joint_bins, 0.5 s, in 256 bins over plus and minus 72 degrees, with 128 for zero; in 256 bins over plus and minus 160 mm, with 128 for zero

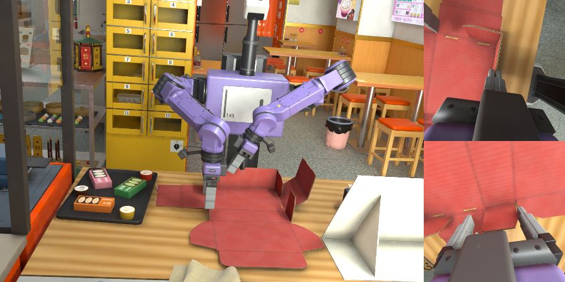R joints 105 17 59 56 -35 -93 -32, 641 -153 55, 1 0 -100, 100 3 1, 94. L joints 124 15 55 104 -36 -42 -16, 445 -69 73, 2 -46 -89, -100 -4 0, 2. Torso joints 624. Base. Camera 1853 -228 650, -95 6 -32, 3 100 8

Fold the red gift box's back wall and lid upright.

140 138 126 150 130 128 136 255 128 128 128 128 128 128 128 1 128 128 128 128
